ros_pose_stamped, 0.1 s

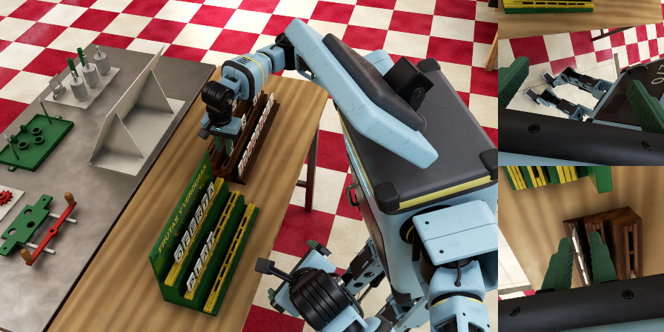R 404 -374 188, 0 0 -100, 89 -46 0, 20. L 320 211 414, 3 -70 -71, -74 -49 46, 110. Base. Camera 448 701 1253, -7 -68 -73, -99 16 -4
right_pose: {position: {x: 0.4035, y: -0.3741, z: 0.1884}, orientation: {x: -0.853, y: -0.522, z: -0.001, w: 0.001}}
right_gripper: {position: 0.0199}
left_pose: {position: {x: 0.3203, y: 0.2106, z: 0.4136}, orientation: {x: 0.848, y: -0.370, z: 0.165, w: 0.341}}
left_gripper: {position: 0.1100}
base: {forward: 0.0000, left: 0.0000, turn_left: 0.000}

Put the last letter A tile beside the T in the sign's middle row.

right_pose: {position: {x: 0.4000, y: -0.4386, z: 0.1919}, orientation: {x: -0.854, y: -0.521, z: -0.002, w: 0.000}}
left_pose: {position: {x: 0.3201, y: 0.2107, z: 0.4138}, orientation: {x: 0.848, y: -0.370, z: 0.164, w: 0.341}}
base: {forward: -0.0001, left: -0.0001, turn_left: 0.000}
